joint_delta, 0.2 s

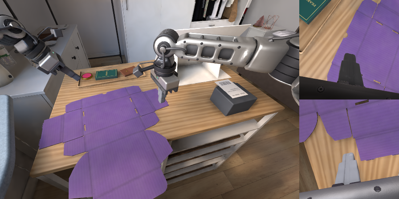R joints 90 30 -91 94 -90 89 -42, 463 -106 902, 0 0 -100, 96 27 0, 0. L joints 109 42 -119 72 -48 59 -45, 579 216 955, 19 -46 -87, -87 -48 7, 0. Torso joints 363. Base. Head -8 44. Camera 122 -11 1240, 71 -10 -70, -14 -99 0

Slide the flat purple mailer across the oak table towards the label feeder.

R500500500500499499500500 L517496444500392592453500 B500500500 E500500
